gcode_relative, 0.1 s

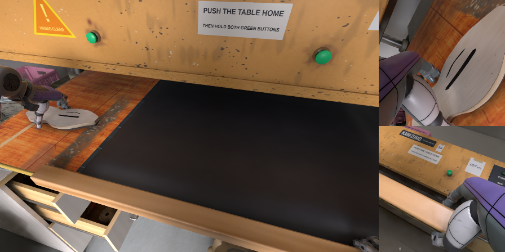R 364 -252 -9, 79 37 -48, 46 17 87, 29, tips 16 29 122, 21 73 126, 4 73 126, -12 72 121. L 542 606 21, 1 37 -93, -100 3 0, 96, tips 15 8 124, 21 -105 124, 4 -102 125, -13 -100 122. Camera 179 23 391, 74 21 -63, 27 -96 0

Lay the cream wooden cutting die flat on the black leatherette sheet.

T1 G91 G1 X0.0 Y0.0 Z0.0 A0.0 B0.0 C0.0 S14.2
T2 G91 G1 X-0.1 Y0.8 Z-0.6
